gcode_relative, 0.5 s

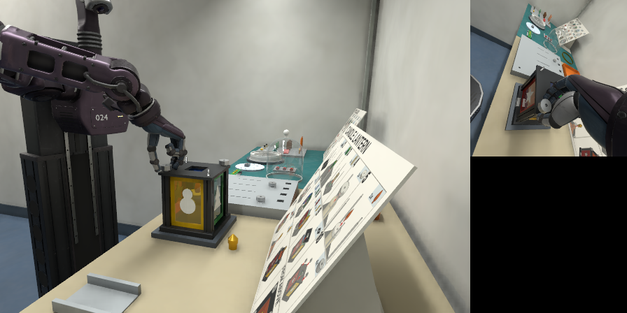R 439 -100 135, -2 1 -100, 23 97 0, 27, tips 13 20 104, 20 59 105, 5 59 105, -8 34 55, -18 33 50. Base. Camera 900 -563 287, -51 84 -20, 85 52 2

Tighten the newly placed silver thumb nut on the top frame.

G91 G1 X0.0 Y1.3 Z0.6 A0.6 B-0.8 C43.6 S27.1
